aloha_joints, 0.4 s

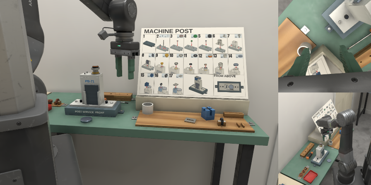R joints 57 16 101 0 63 11, 204 -344 155, 0 1 -100, 93 36 0, 54. Torso joints 384. Camera -490 -96 303, 88 -39 -28, -40 -91 -1
[1.001, 0.285, 1.771, 0.006, 1.091, 0.199, 0.50, 0.384]

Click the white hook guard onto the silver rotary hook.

[1.158, 0.467, 1.735, -0.001, 0.937, -0.217, 0.50, 0.384]
